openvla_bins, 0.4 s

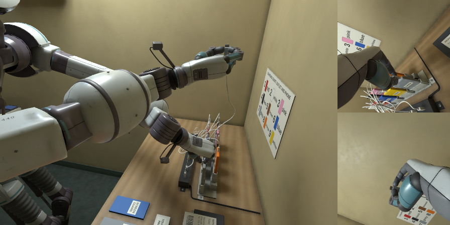R 182 -194 598, 60 -59 54, 78 29 -55, 2, tips 24 42 133, 27 73 135, 9 55 79. L 140 196 794, 19 58 80, -98 3 21, 0, tips 21 -47 153, 25 -68 154, 9 -55 80. Base. Camera 718, 2 -90 -44

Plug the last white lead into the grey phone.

137 131 130 128 128 128 0 128 125 129 127 132 130 128 128 128 135 116 149 127 127 128 0 128 128 128 128 128 128 128 128 128 128 128 128
